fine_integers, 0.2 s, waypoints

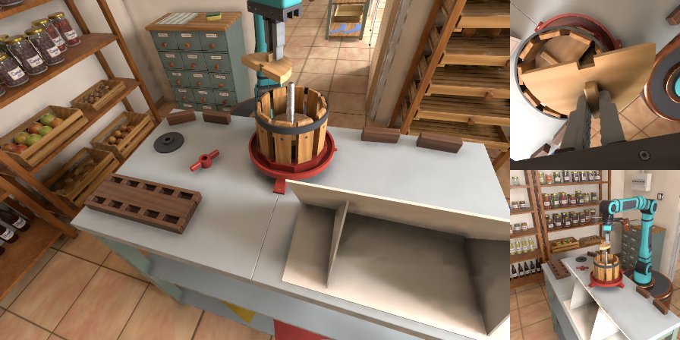R 636 -44 284, 0 0 -100, -86 -51 0, 11. Camera 1179 -123 508, -68 0 -74, 11 99 -10
63610,-4448,28388,27262,-15550,53,1114

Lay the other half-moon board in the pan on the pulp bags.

62433,-673,27781,29862,-9673,49,14
